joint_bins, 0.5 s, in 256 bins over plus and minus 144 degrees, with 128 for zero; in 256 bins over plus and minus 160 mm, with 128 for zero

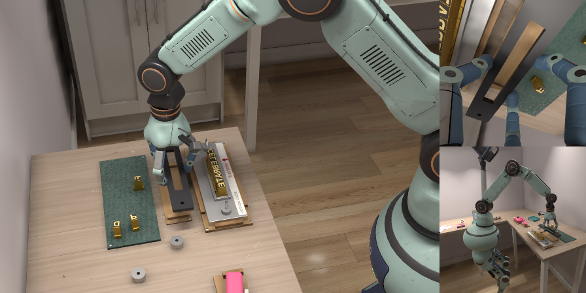R joints 14 32 95 3 44 -33, 496 -127 75, 0 1 -100, 96 29 0, 59, tips 0 -36 150, 33 19 147, -33 19 147. Torso joints 264. Base. Camera 320 775 922, 6 -76 -65, -100 -7 0

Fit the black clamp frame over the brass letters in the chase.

132 122 139 127 124 125 79 128 128 128 128 128 128 128 128 128 128 128 128 128
